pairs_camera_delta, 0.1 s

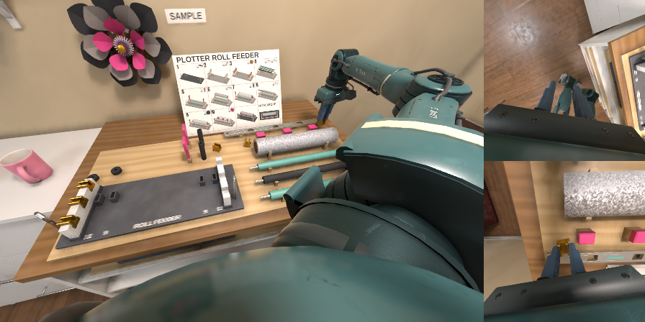R 327 -175 703, 0 70 71, -90 30 -30, 18. L -447 244 101, 0 70 71, 42 -64 64, 32. Base. Head -45 45. Camera 1295, 0 -71 -71

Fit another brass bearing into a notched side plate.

R: position x=-7 y=-27 z=-35 rotation rx=-0.2 ry=-0.5 rz=-0.9 grip=-18 | L: position x=+0 y=+0 z=+0 | head pan=+0.1 tilt=+0.0
